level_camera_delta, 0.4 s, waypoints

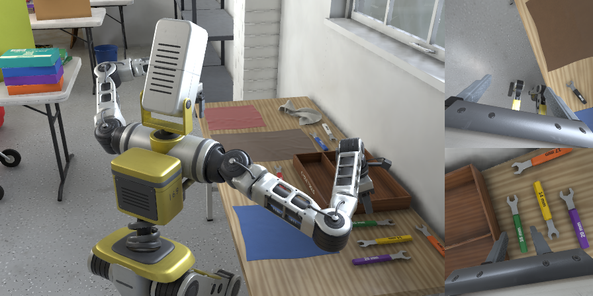R 435 782 1110, 34 94 2, 7 0 -100, 46. L -136 669 1576, 0 100 0, 88 0 -47, 110. Base. Camera 866, 0 47 89, 100 0 0

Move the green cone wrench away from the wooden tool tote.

R500506500500499500497 L499500500 B500500500
